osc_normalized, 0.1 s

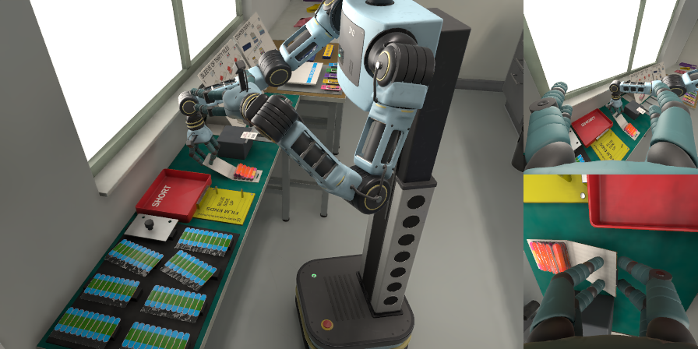R 535 -206 858, -17 6 -98, 93 -31 -18, 17, tips 19 -17 131, 19 17 131, -19 16 131, -19 -16 131. L 452 146 1280, 42 -90 -12, -90 -43 7, 112, tips 19 66 131, 19 -66 131, -19 -66 131, -19 66 131. Base. Camera 444 999 1675, -7 -80 -60, -99 11 -3

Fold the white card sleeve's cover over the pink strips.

[-0.002, 0.004, 0.000, 0.000, 0.000, 0.000, 0.70, 0.000, 0.000, 0.000, 0.000, 0.000, 0.000, 0.000, 0.000, 0.000, 0.000, 0.000, 0.000, 0.000, 0.000, 0.000, 0.000, 0.000, 0.000, -1.00, 0.000, 0.000, 0.000, 0.000, 0.000, 0.000, 0.000, 0.000, 0.000, 0.000, 0.000, 0.000, 0.000, 0.000, 0.000]
